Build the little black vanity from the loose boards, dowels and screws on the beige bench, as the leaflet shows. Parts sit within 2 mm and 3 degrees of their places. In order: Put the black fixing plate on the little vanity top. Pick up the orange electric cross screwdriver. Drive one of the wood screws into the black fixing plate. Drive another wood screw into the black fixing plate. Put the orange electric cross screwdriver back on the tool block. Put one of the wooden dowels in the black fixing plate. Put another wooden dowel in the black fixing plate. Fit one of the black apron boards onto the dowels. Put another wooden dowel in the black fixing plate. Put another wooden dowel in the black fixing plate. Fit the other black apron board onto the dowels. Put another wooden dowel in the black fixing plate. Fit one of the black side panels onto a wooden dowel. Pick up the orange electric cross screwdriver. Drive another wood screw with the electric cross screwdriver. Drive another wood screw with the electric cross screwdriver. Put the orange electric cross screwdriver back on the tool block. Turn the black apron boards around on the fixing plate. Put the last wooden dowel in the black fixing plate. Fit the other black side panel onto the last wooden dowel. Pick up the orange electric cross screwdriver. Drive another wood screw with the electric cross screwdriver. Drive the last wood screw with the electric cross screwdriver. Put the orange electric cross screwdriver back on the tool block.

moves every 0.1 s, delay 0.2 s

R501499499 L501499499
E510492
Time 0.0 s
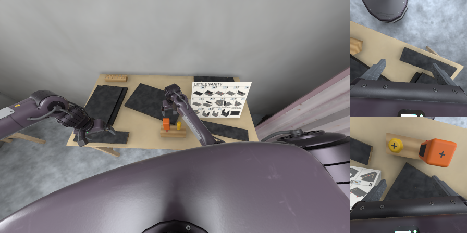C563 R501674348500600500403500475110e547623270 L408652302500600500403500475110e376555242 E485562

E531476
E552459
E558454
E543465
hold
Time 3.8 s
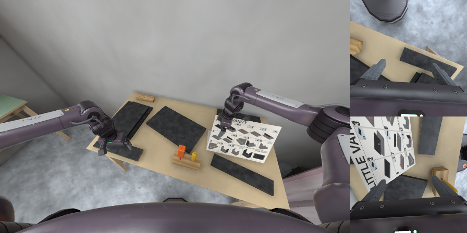C551 R577658354500600501466501406110e608564291 L428656321500600500400500501110e381559271 E500550

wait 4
R500499498
hold
R500499498
hold
hold
R500496500501496501470 L503494501501505500470
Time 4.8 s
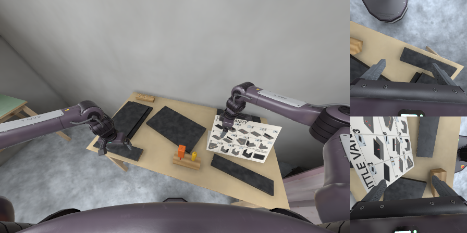C551 R579657353500600499465500406110e609563290 L428656321500600500400500501110e381559271 E500550

R499492501502491501500 L507488505502511500500
R498488503503484502500 L512480509503518500500
R497484504503478503500 L516474513504524500500
R497481505504475503500 L518470515505528500500
R496480507504473503500 L519468516505530500500
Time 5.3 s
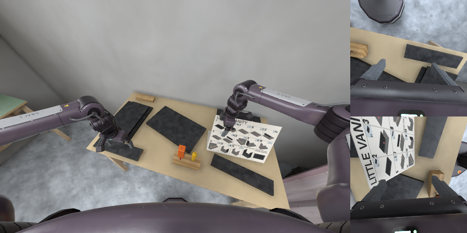C551 R578653354498600503483502401105e611561289 L432650324501600503402500522104e382557272 E500550

R495480506504472503500 L520467515505531500500e509483513
R495479506504472503500 L520467516505531500500e508478512
R496480505504474503500 L519467516505531500500e509476511
R497483505504477503500 L519468516505531500500e511475511
R497487503503482503500 L520468516505530500500e513474511
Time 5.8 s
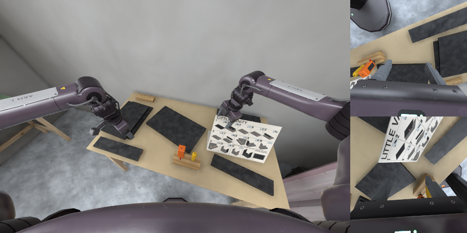C551 R575643358489599507534510407080e612556288 L443632334505599511431495572080e385550277 E500550

R498491501502489502500 L520467515505530500500e513477510
R499495500501495500500 L518468514505529500500e512483509
L516472513504527500500e511487509
R499500498500500500500 L512479509503520500500
L508486505502513500500
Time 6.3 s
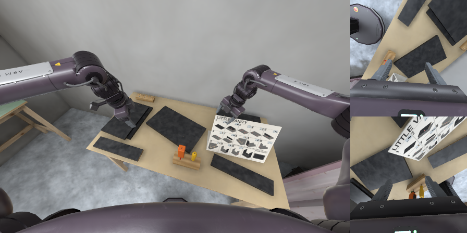C551 R574637360485599508555515418080e613553287 L453614342513598515481487597080e390537281 E500550

L504493502501507500500
hold
hold
hold
R500499499
hold
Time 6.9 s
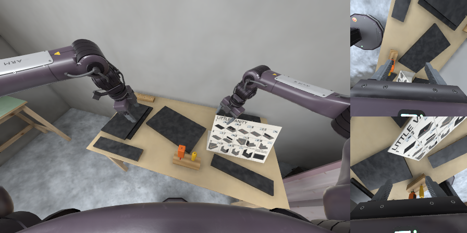C551 R574638360485598508555515418080e613553287 L457610345516598515499485599080e393534283 E500550

L499499497
hold
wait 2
B501499499
B505495497
B511489493
